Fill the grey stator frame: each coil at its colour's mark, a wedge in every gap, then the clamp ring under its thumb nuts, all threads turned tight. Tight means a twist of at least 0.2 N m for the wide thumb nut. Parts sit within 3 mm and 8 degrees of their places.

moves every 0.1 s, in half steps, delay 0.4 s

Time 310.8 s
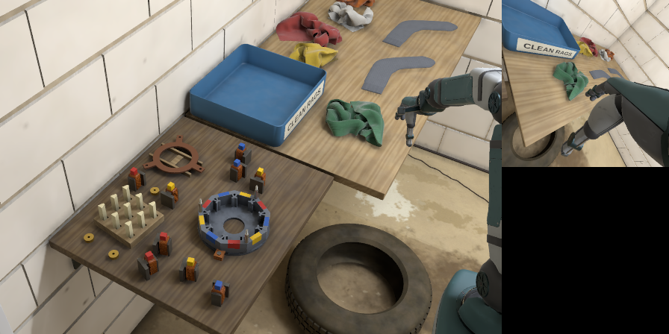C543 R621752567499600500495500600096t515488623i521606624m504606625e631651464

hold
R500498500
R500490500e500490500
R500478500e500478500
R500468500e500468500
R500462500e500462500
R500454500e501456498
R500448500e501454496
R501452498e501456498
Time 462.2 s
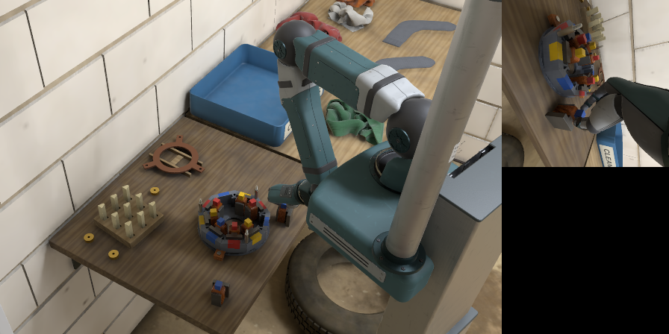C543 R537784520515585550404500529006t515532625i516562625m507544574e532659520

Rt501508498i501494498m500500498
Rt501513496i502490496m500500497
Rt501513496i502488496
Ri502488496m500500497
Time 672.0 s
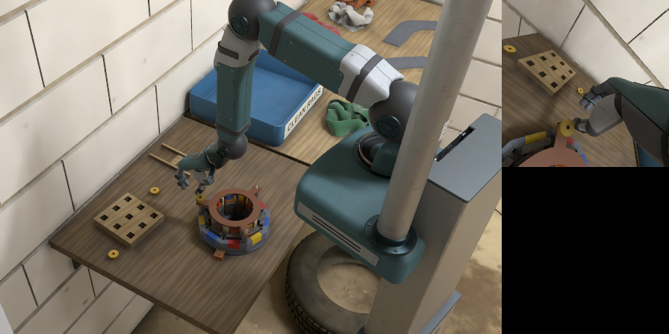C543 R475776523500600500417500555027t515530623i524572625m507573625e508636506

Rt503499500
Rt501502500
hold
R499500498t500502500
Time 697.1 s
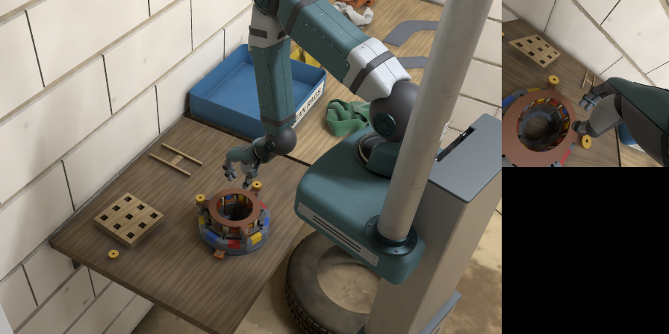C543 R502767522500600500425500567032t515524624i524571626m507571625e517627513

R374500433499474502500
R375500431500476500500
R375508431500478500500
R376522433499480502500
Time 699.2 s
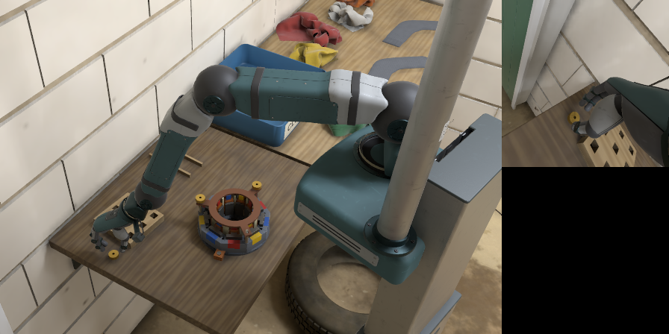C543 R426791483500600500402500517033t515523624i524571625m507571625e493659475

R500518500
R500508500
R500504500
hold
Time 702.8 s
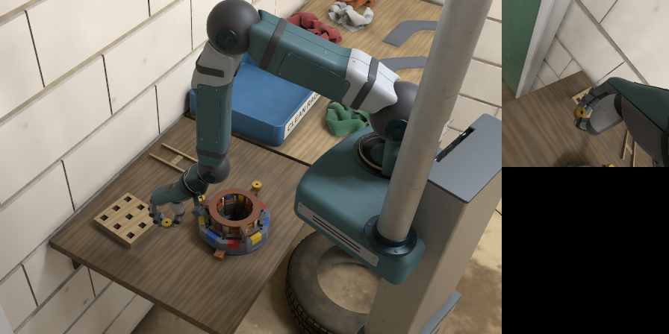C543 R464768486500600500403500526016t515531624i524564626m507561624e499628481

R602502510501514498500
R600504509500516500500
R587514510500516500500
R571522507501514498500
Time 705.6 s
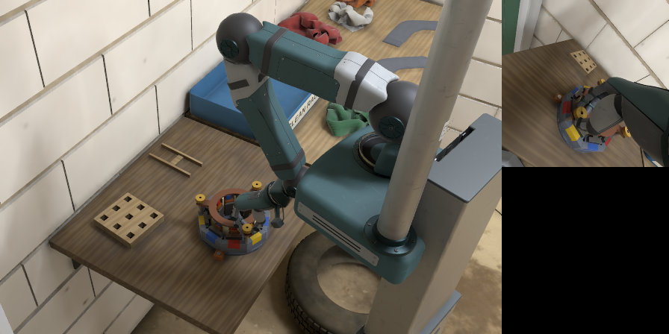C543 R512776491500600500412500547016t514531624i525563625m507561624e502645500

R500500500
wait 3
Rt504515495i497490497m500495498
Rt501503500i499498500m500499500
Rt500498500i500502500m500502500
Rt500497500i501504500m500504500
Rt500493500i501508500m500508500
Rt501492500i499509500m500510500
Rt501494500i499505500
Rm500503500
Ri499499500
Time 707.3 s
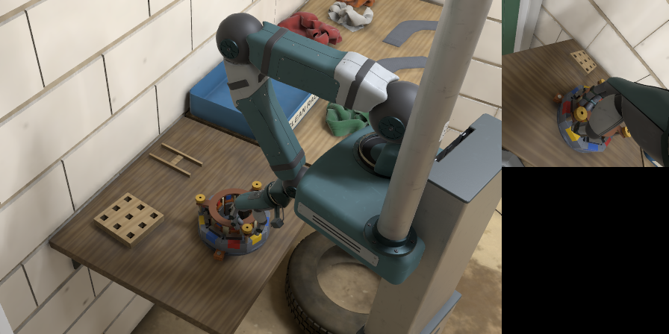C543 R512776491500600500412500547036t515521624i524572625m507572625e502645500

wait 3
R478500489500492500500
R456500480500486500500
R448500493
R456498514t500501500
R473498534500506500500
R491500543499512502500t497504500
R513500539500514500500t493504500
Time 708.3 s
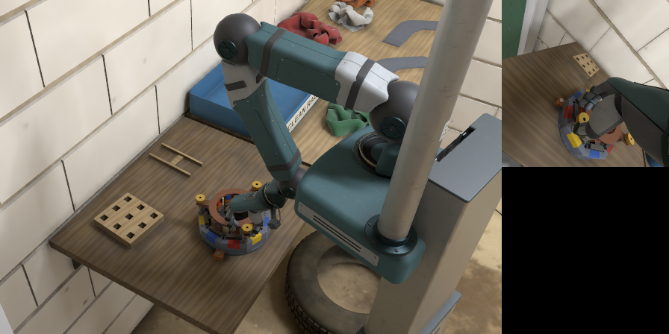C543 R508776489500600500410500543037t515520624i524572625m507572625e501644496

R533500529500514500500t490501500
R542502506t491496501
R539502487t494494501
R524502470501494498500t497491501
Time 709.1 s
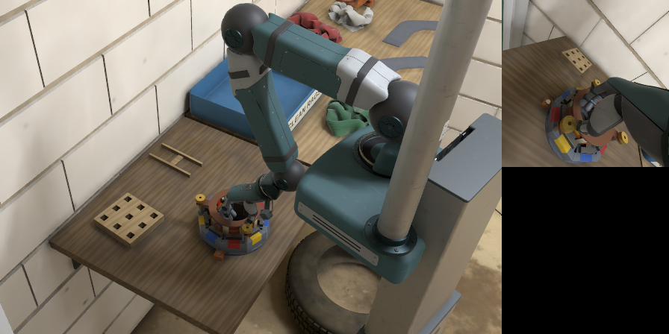C543 R508776497500600500414500551030t510527624i524572625m507572625e504642503

R464500510t509507500
R474500530499506502500t506509499
R492500541499512502500t501511499
R515500540500514500500t496510499
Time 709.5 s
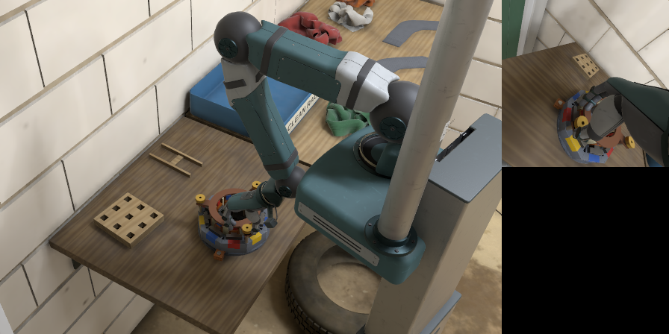C543 R506776489500600500410500543044t509513625i524572625m507572625e501643496

R533500529500512500500t494505500
R541500508500508500500t492499500
R539502487t491495501
R524502468501494498500t493490502
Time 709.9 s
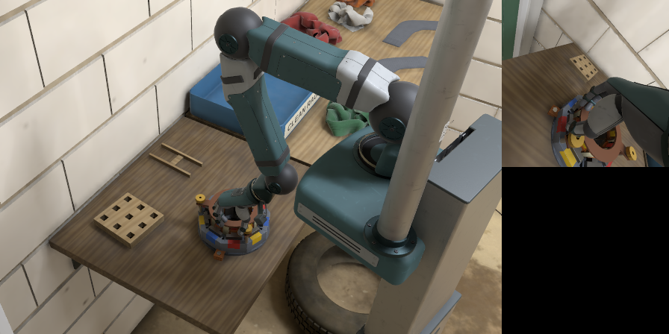C543 R501776494500600500411500546037t525520624i524572625m507572625e502640498

R508502459501488498500t497486503
R492502458500486500500t503484503
R479504465500486500500t508484503
R467502486500492500500t514494502
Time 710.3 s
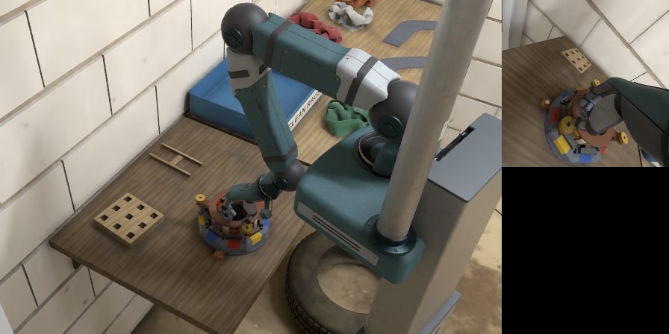C543 R507776497499600500414499551023t515534622i524572625m507572625e505642503

R464500510t515503501
R476500532499506502500t512508500
R491500543499512502500t507512500
R513500539500514500500t499513499
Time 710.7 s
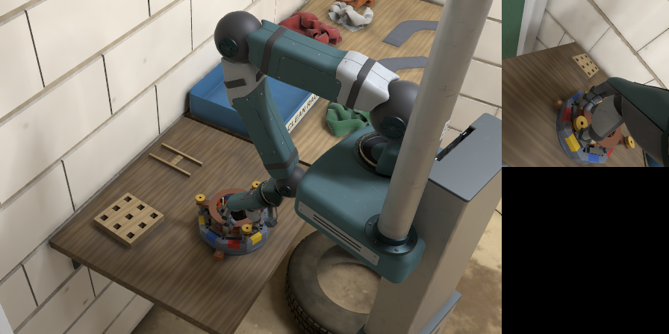C543 R507776489500600500410500543045t504512624i524572625m507572625e501643496

R529500530500512500500t493513499
R538500512500508500500t487510500
R539500489t482500501
R526502468500492500500t487492502
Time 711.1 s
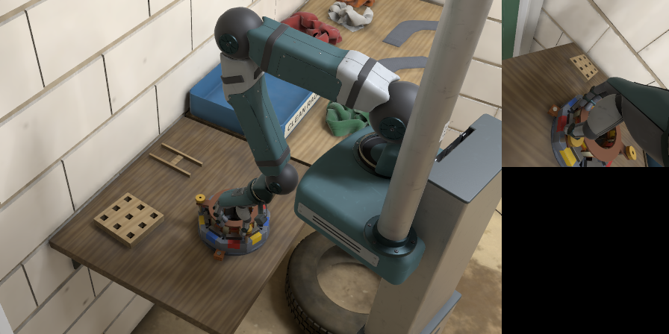C543 R502776494500600500411500546045t528512625i524572625m507572625e502641498

R509502455501486498500t488485503
R493502454501484498500t495480504
R482502461499486498500t501476505
R479502479499492498500t508473506
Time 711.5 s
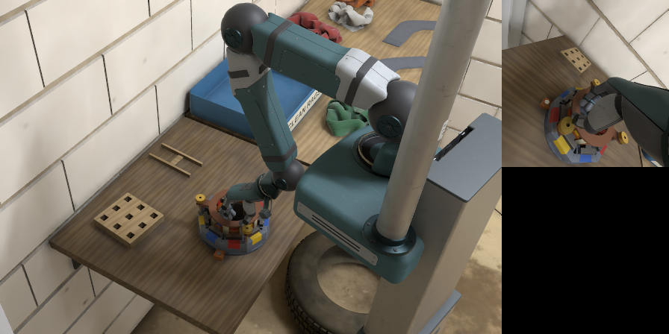C543 R507776497499600500415500552020t523537621i524572625m507572625e505642503

R480500498t515472506
R492500520500508500500t519472506
R505504539498514499500t516474503
R524506539498516499500t517478501
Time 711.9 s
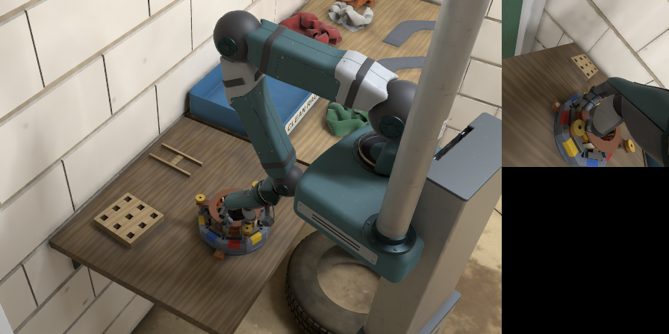C543 R504776491499600500410499543020t495537618i524572625m507572625e501643496

R540506527500514500500t510481500
R549506504500510500500t503482500
R551506482t499479501
R551506457501494498500t497475501
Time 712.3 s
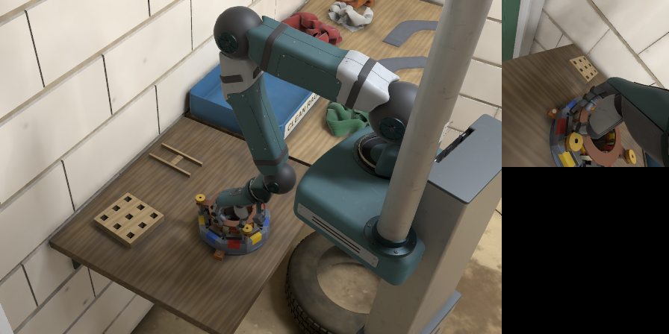C543 R501776494500600500411500545035t515522624i524572625m507572625e502639497

R545506441501488498500t496468502
R539506447499490496500t494458504
Rt492449505
Rt493441505
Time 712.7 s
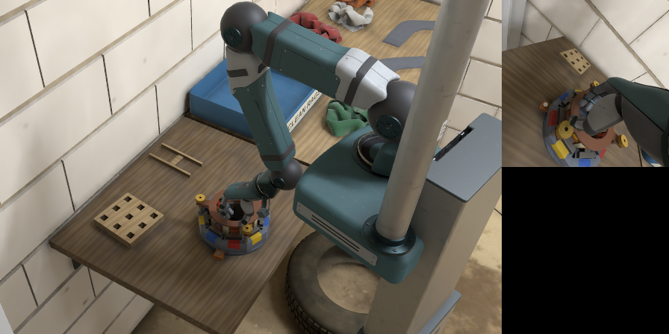C543 R506775498499600500414499552025t525532622i524572625m507572625e505641503

Rt493438504
Rt494437504
Rt495437503
hold
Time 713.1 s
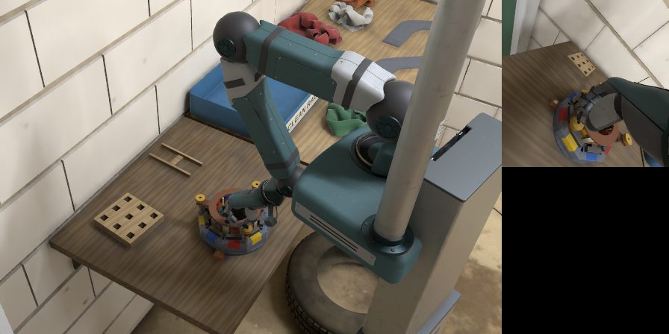C543 R508776492498600501412498547009t520548617i524572625m507572625e502644499

Rt495438502
R537506482t495438502
R537502482t495439502
R537496482
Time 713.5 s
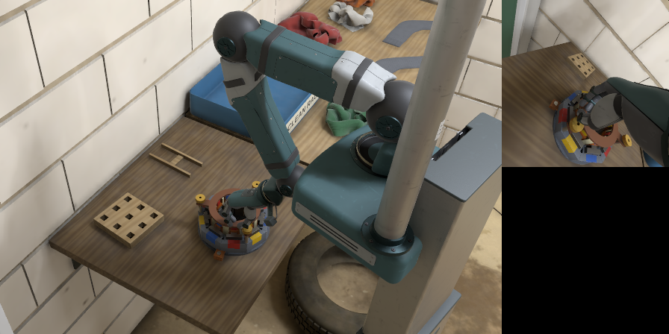C543 R507775492498600501412497547011t519546619i524572625m507572625e502644499

R539490482
R539486481497500495500t495442502
Rt495444501
R509504497t498487499
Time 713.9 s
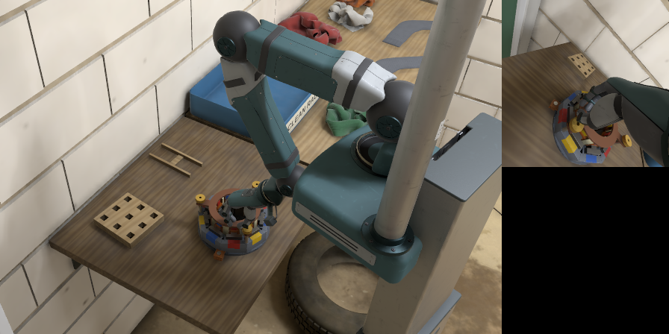C543 R507775492498600501412497547011t519546620i524572625m507572625e502644499

Rt500520501
Rt500526502
Rt500522500
hold
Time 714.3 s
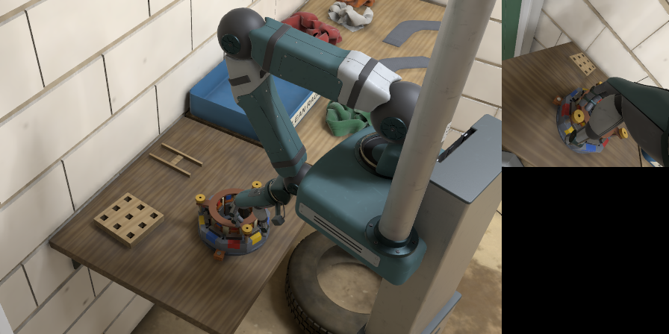C543 R512773489499600500412499547063t515494624i524572625m507572625e502642499

Rt500506499
hold
R500500500498498493500
R500502500497498491500
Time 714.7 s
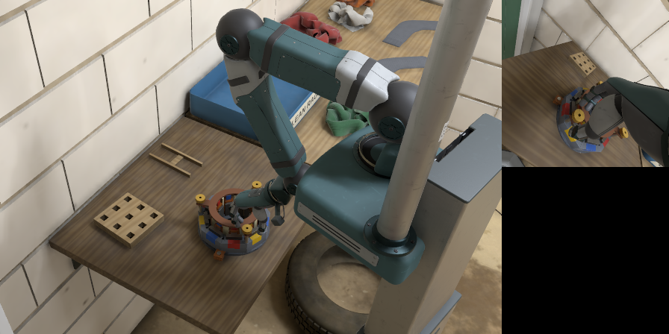C543 R512773490500600500412500547042t515515625i524572625m507572625e502642499

R499506502
R500512500499500498500
R500512500
R500508500
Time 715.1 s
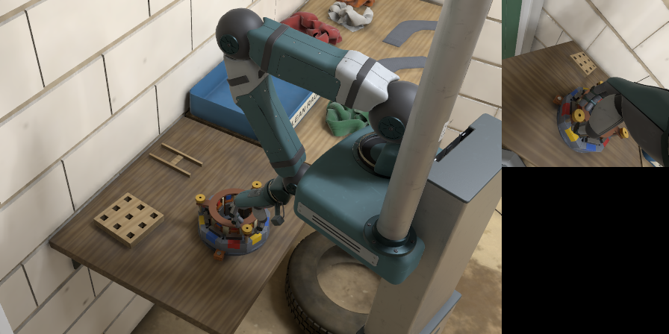C543 R512773490502600499411502546036t515521624i524572625m507572625e502641499

hold
R500502500
hold
hold
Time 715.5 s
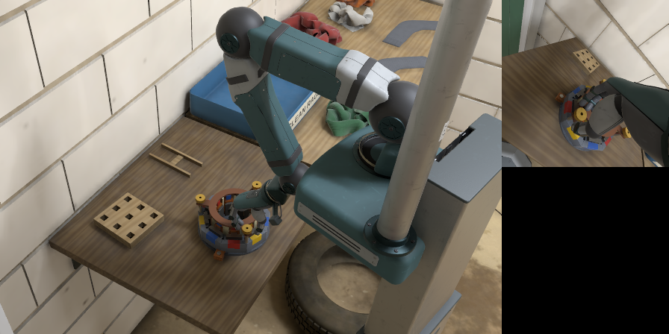C543 R512775490505600498411505546036t515521624i524572625m507572625e502642499

hold
R476502495501494502500
R455504491501490504500
R449502501501492504500
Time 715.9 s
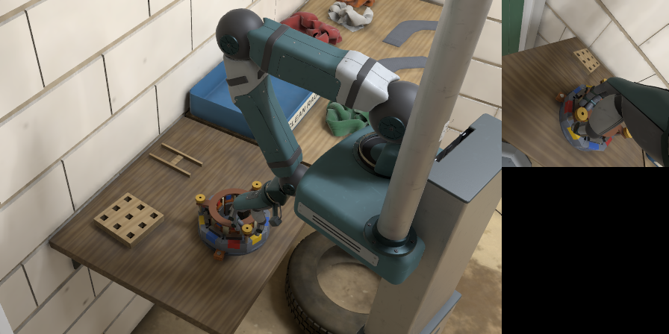C543 R512776490504600498411505546036t515521624i524572625m507572625e502642499

R456500516501500504500
R471500535501506504500t499504500
R491500545501512502500t497506500
R515500540502514501500t493505500
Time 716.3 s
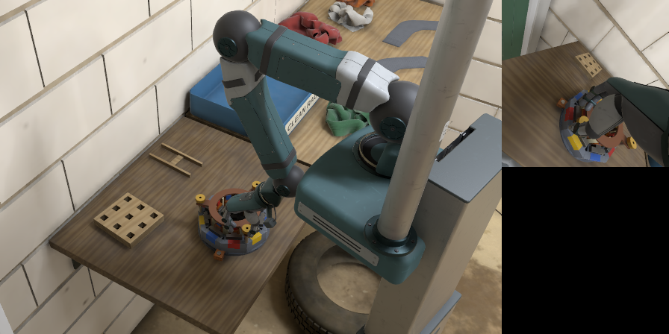C543 R506776489503600499409503542038t515519624i524572625m507572625e501642496

R534500527500512500500t491502500
R542500506500508500500t494498500
R537502488t496496500
R523502472500494500500t499495500
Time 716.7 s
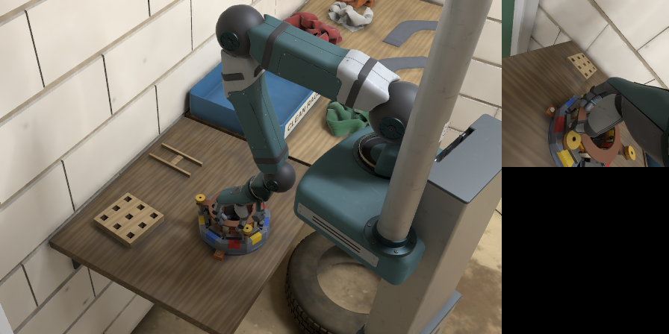C543 R501776496501600499412501547033t520523625i524572625m507572625e503640498

R505500464502488501500t501494500
R488500463500486500500t505494501
R474500467500486500500t510497501
R464500487t512503501
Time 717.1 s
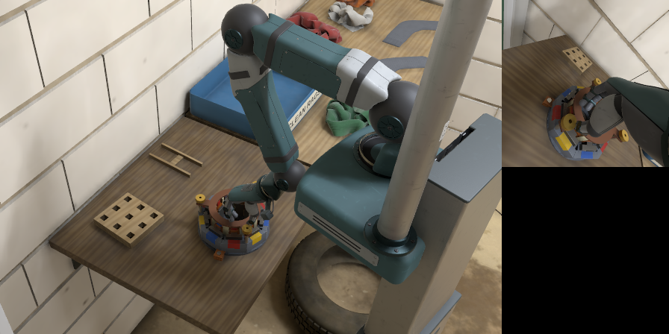C543 R508776496500600499414501551031t510526624i524572625m507572625e505642503

R461500511t510508500
R474500532500506500500t506510499
R489500543499512502500t501511499
R513500539500514500500t496509499
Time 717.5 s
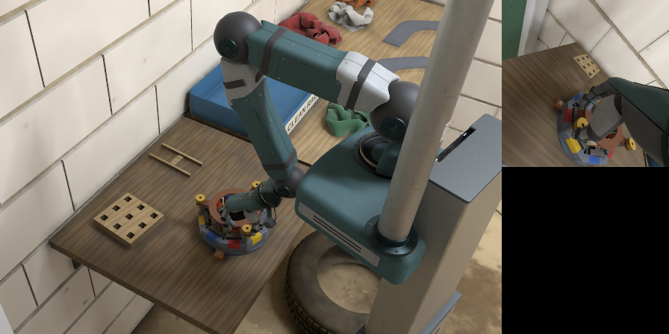C543 R506776489501600500409500542044t511513625i524572625m507572625e501643496

R531500528500512500500
R539500508500508500500t493500500
R539502489t493496501
R538502465500496500500t494492502
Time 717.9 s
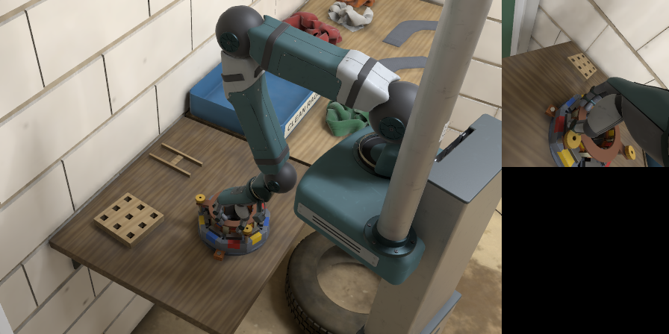C543 R501776495500600500412500547034t524523624i524572625m507572625e502640498

R533502452500490500500t497488502
R522502461501490498500t503486503
Rt506491501
Rt503498501
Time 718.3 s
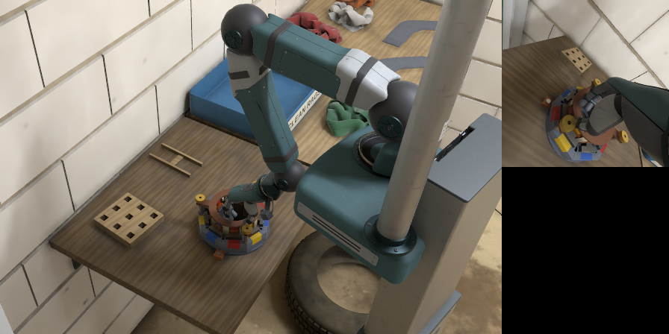C543 R508776496500600500414500551024t513533622i524572625m507572625e505642503

Rt502501500
hold
hold
hold
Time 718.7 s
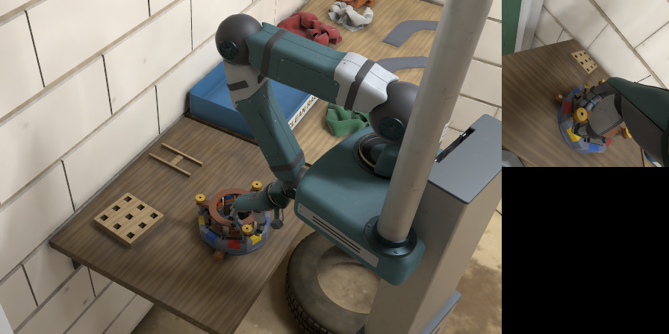C543 R512776490500600500411500547038t514519625i524572625m507572625e502645500

R500500500
R496500499t500501500
R478500489500494500500
R457500483500488500500
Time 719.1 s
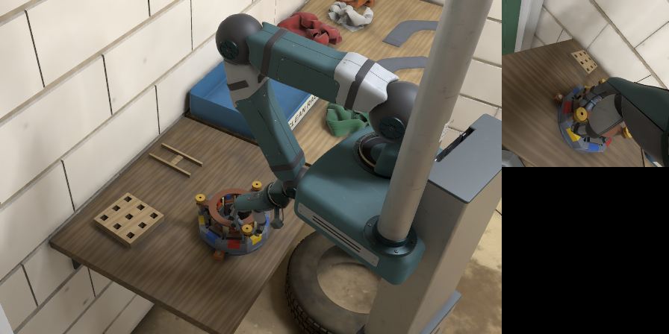C543 R512776490500600500412500547037t515520625i524572625m507572625e502645500

R449498497
R456498516
R473500534500506500500
R491500543500512500500t498504499
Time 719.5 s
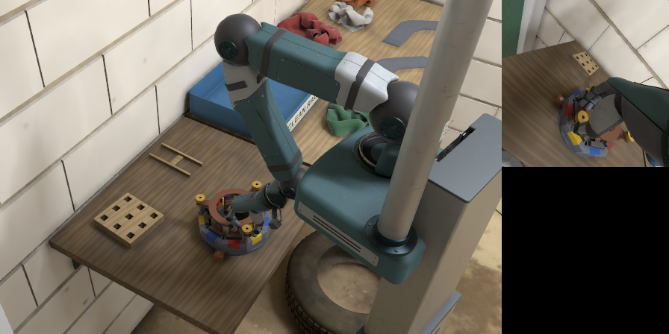C543 R509776489500600500410500544036t515521625i524572625m507572625e501645498

R513500541500514500500t493504499
R533500529500512500500t491501499
R542500506500508500500t492498500
R539502487t495495500
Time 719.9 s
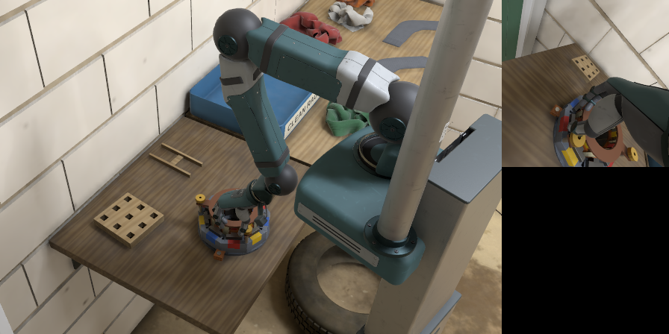C543 R501776493501600500410501544037t523520625i524572625m507572625e501641496

R536502465500494500500t498494501
R529502452500490500500t502492502
R519500464500492500500t505492502
R508500486t505497501
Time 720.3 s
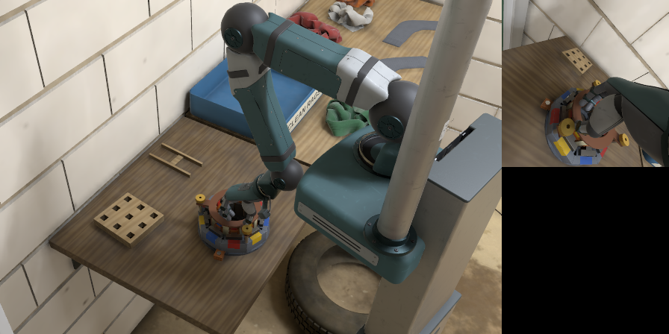C543 R507776497500600499414500551029t511528623i524572625m507572625e505641502

Rt503501500
hold
hold
Rt501501500
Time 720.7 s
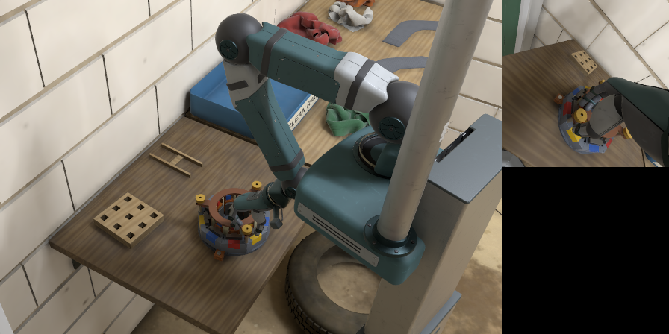C543 R511776490500600500412500547037t512520625i524572625m507572625e502645499

hold
R500500500
R500496500
R500478500
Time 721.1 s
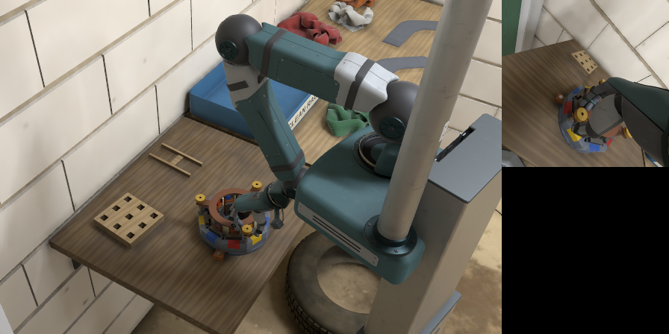C543 R512776490500600500412500547036t514521625i524572625m507572625e502646499

R497458503
R478442518500502500500
R455438537500504500500
R425460561500506500500
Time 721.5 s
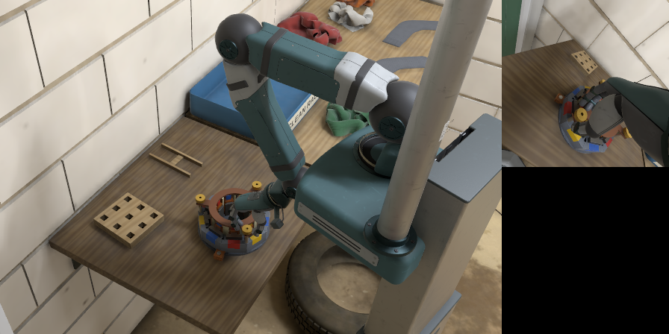C543 R512776490500600500412500547036t515521625i524572625m507572625e502645499

R403488579500506500500
R394520589500506500500
R399542584500506500500
R427548563
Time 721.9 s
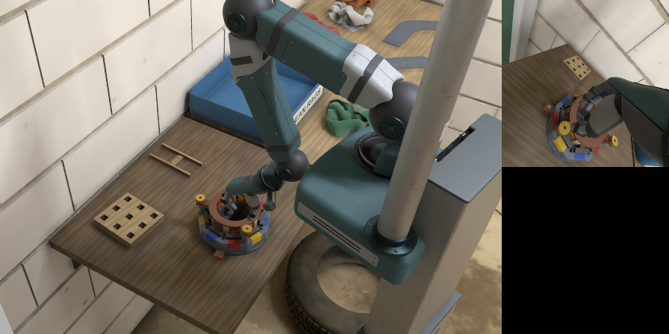C543 R505764495500600500412500548036t515521625i524572625m507572625e505631499

R455540539
R480528517501502502500
R496518507
R502512501500500500500
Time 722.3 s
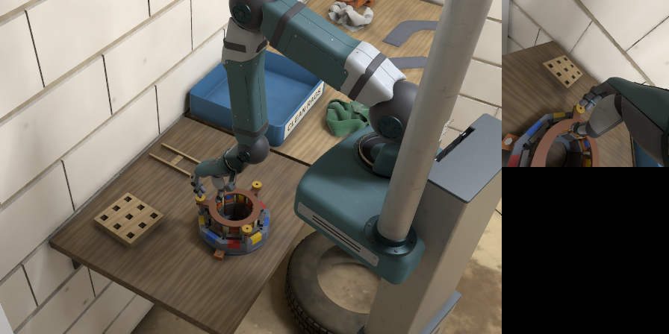C543 R484769512501600499415501552036t515521625i524572625m507572625e508627501

R500508500
R500504500
hold
hold
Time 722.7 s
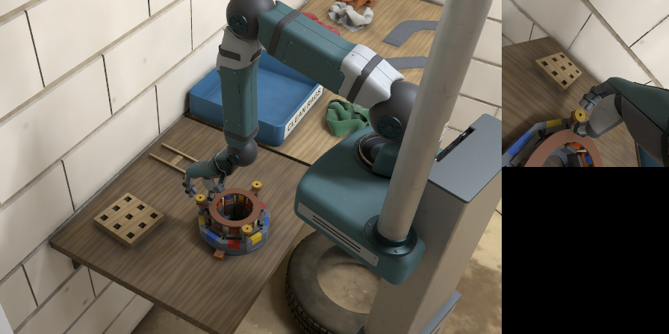C543 R480775516500600500415500553036t515521625i524572625m507572625e507634503

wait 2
R479502494500496500500
R457504491500492500500
R449504503
R458500521
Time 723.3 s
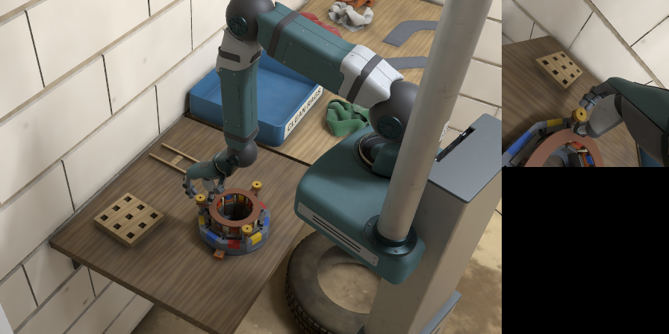C543 R480776516500600500415500553036t515521625i524572625m507572625e507635503

R474498536499504502500
R491498543499508502500t496506499
R515500540500508500500t492506499
R534500527502508501500t490503499
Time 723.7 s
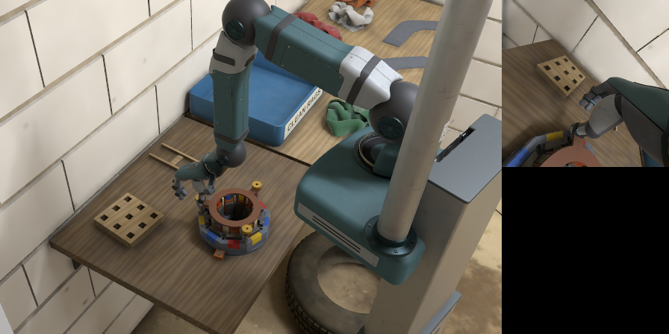C543 R472777515501600500413501550040t517517625i524572625m507572625e505636501

R543500504t491499500
R536500484t494497500
R517500470500496500500t496496500
R498500464500492500500t499496500
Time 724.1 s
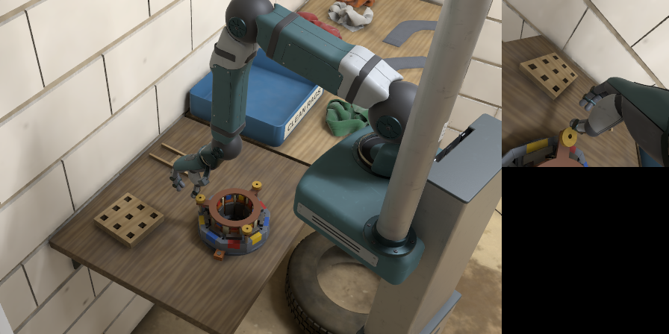C543 R472776523500600500416501554031t518526624i524572625m507572625e507636504

R483500466500490500500t503496501
R473500473500492500500t508498501
R463500491t511502501
R461500513t513507501
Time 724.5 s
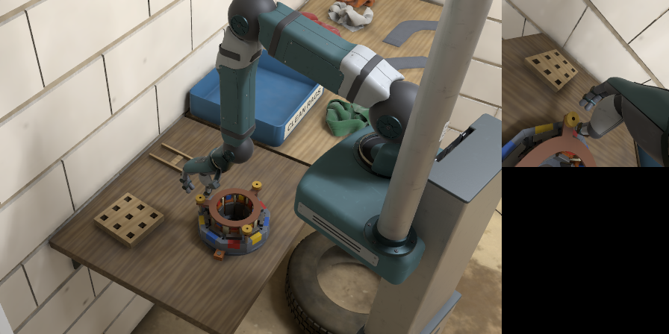C543 R477776520500600500416500554033t507524623i524572625m507572625e508636505

R471498535500504500500t510512500
R488498547500508500500t505517499
R508498542501510502500t498520498
R524498532501508502500t491523498
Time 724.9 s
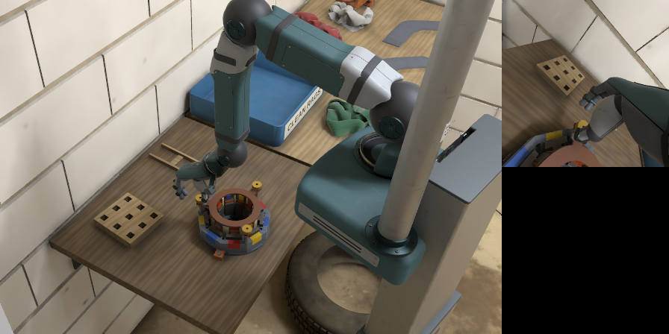C543 R473777515500600500413500550048t512509625i524572625m507572625e505636501

R531498516502504501500t483524498
R532498499t475523499
R528498475502496501500t469519499
R525498459500492500500t464514499
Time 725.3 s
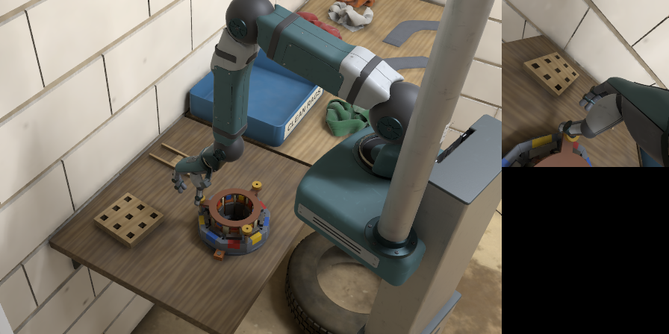C543 R473777521500600499416501555046t537511623i524572625m507572625e507636504

R516498467500492500500t463506499
R502498486t470505498
R493500494500496500500t484502497
R493502494t500492502
